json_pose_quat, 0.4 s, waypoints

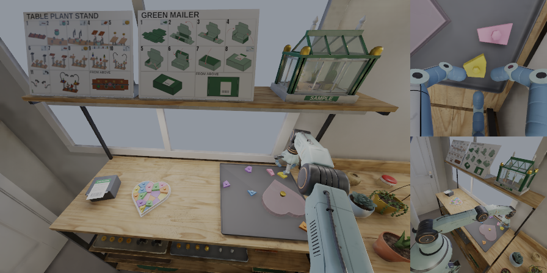R 662 -240 59, -1 0 -100, 95 -32 0, 40, tips 0 -29 133, 24 14 133, -24 14 133. Base. Camera 57 215 722, 81 5 -58, 6 -100 0
{"arm": {"position": [0.662, -0.240, 0.059], "rotation": [0.001, -0.814, -0.581, 0.003], "gripper": 0.040, "thumb": [0.000, -0.029, 0.133], "index": [0.024, 0.014, 0.133], "middle": [-0.024, 0.014, 0.133]}, "base": [0.000, 0.000, 0.000]}

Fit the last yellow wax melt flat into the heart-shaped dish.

{"arm": {"position": [0.659, -0.244, 0.043], "rotation": [0.001, -0.831, -0.556, 0.003], "gripper": 0.028, "thumb": [0.000, -0.022, 0.133], "index": [0.019, 0.011, 0.133], "middle": [-0.019, 0.012, 0.133]}}
